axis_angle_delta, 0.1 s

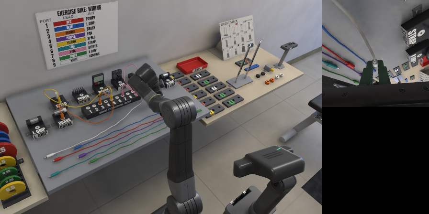R 575 -244 81, 3 -54 -84, 90 -35 25, 10. Base. Camera -215 483 974, 54 -50 -68, -60 -79 12

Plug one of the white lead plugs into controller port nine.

position: 1.3 1.0 2.4; rotation: 0.57 -0.58 -0.58 12.9; gripper: 0.0
base: 0.0 0.0 0.0
